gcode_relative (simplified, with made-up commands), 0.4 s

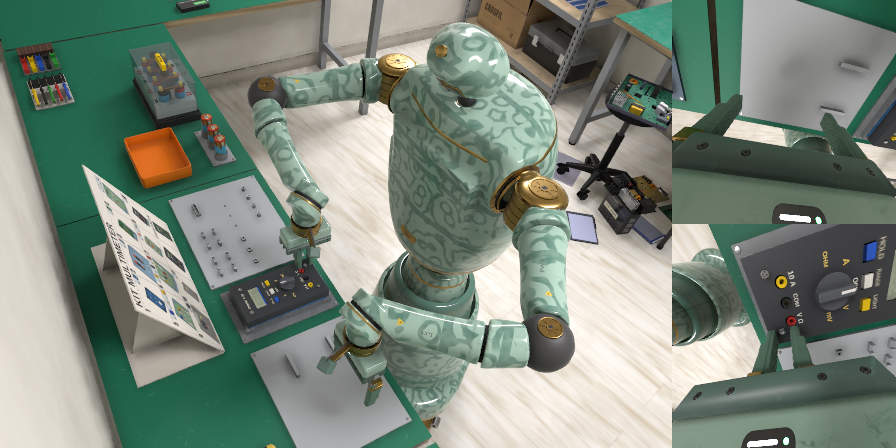R 419 -60 862, 0 0 -100, 100 -7 0, 19. L 497 278 927, 0 0 -100, -4 -100 0, 110. Base. Camera 881 688 1953, -40 -55 -73, -85 52 8

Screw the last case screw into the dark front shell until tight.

T1 G91 G1 X-2.8 Y0.1 Z0.1 A0.3 B-0.3 C-22.7 S0.0
